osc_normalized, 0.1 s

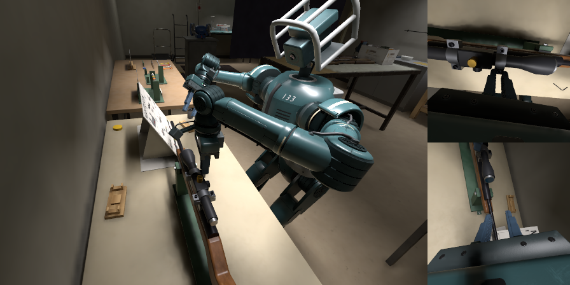R 448 -64 297, 51 51 -69, 81 -2 59, 30. L 466 185 232, 1 0 -100, -12 -99 0, 12. Base. Camera 621 625 629, -31 -77 -55, -94 33 7

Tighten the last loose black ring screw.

[0.000, 0.000, 0.000, 0.000, 0.000, 0.000, 0.45, 0.001, -0.004, 0.003, -0.008, -0.002, 0.311, 0.61, 0.000, 0.000, 0.000]
